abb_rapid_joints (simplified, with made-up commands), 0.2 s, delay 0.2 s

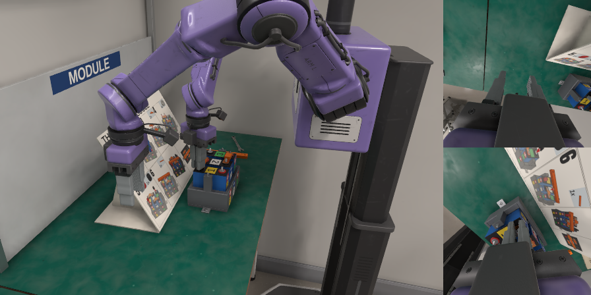R joints 124 -8 46 102 -40 -50 30, 387 44 935, 0 0 -100, 89 -46 0, 9. L joints 149 43 11 110 -39 -63 43, 467 337 1012, 0 0 -100, -3 -100 0, 46. Torso joints 821. Base. Camera 195 943 1435, 12 -89 -44, -99 -15 3
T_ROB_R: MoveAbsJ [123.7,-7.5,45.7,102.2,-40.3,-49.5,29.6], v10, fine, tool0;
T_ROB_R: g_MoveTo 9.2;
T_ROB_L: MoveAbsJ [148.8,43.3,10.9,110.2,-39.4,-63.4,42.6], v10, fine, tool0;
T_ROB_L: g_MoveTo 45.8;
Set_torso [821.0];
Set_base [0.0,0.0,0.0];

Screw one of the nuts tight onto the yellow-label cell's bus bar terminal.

T_ROB_R: MoveAbsJ [128.8,-12.3,41.1,102.1,-30.3,-44.0,52.3], v150, fine, tool0;
T_ROB_R: g_MoveTo 7.2;
T_ROB_L: MoveAbsJ [149.0,43.4,10.9,110.2,-39.2,-63.6,42.6], v10, fine, tool0;
Set_torso [820.2];
